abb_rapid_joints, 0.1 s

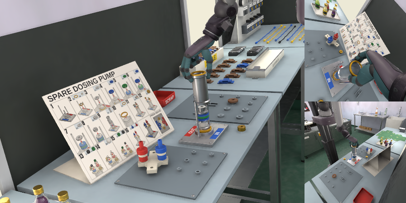R joints 10 58 -2 114 -57 -33 14, 487 3 1019, 0 0 -100, 82 57 0, 43, tips 16 17 124, 24 75 125, 6 75 125, -10 43 56, -22 42 51. Torso joints 971. Base. Camera -12 1119 1369, 50 -80 -32, -86 -49 -13
MoveAbsJ [10.3,57.9,-2.2,113.7,-57.0,-33.4,13.5], vmax, fine, tool0;
g_MoveTo 43.2;
Set_thumb [15.5,16.9,124.1];
Set_index [23.7,75.0,125.1];
Set_middle [6.5,75.2,125.3];
Set_ring [-10.3,43.2,55.7];
Set_little [-21.9,41.7,51.1];
Set_torso [971.0];
Set_base [0.0,0.0,0.0];

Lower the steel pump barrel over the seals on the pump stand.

MoveAbsJ [10.1,61.0,-2.6,111.7,-55.7,-34.3,12.1], vmax, fine, tool0;
g_MoveTo 28.5;
Set_thumb [17.5,44.7,117.3];
Set_index [21.8,60.1,122.1];
Set_middle [6.3,60.3,120.9];
Set_ring [-10.6,43.5,55.4];
Set_little [-21.2,40.8,51.9];
Set_base [0.0,0.1,0.0];
